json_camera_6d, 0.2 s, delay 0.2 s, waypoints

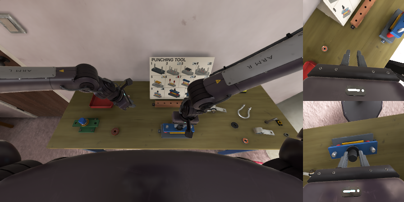R 153 132 550, 0 55 84, -100 -4 3, 33. L -110 16 583, 37 31 88, 49 73 -47, 22. Base. Head 0 57. Camera 652, 0 -54 -84
{"right": {"position": [0.153, 0.132, 0.550], "rotation": [-0.051, 0.836, -0.546, -0.999, -0.043, 0.028], "gripper": 0.033}, "left": {"position": [-0.110, 0.016, 0.583], "rotation": [0.787, -0.606, -0.117, 0.494, 0.733, -0.468], "gripper": 0.022}, "base": [0.000, 0.000, 0.000], "head": [0.000, 0.995]}

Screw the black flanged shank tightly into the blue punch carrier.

{"right": {"position": [0.154, 0.132, 0.551], "rotation": [-0.055, 0.836, -0.546, -0.999, -0.047, 0.028], "gripper": 0.000}, "left": {"position": [-0.110, 0.016, 0.584], "rotation": [0.787, -0.605, -0.117, 0.494, 0.733, -0.468], "gripper": 0.022}, "base": [0.000, -0.001, -0.001], "head": [0.002, 0.992]}
